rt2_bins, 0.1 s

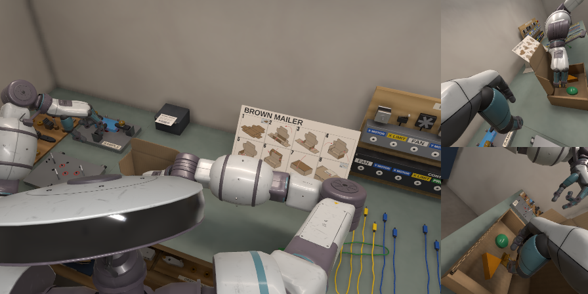R 654 31 42, 26 -2 -97, 35 94 7, 28, tips 22 34 154, 30 82 155, 6 83 155. L 800 253 209, 8 -23 -97, -33 91 -25, 24, tips 21 -27 153, 22 -89 154, 8 -54 93. Base. Camera -145 -117 1009, 73 -6 -68, -6 -100 3

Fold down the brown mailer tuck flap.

0 128 128 140 128 128 128 194 128 128 128 128 128 128 128 128 128 128 128 128 128 128 128 204 128 128 128 128 128 128 128 128 128 128 128 128
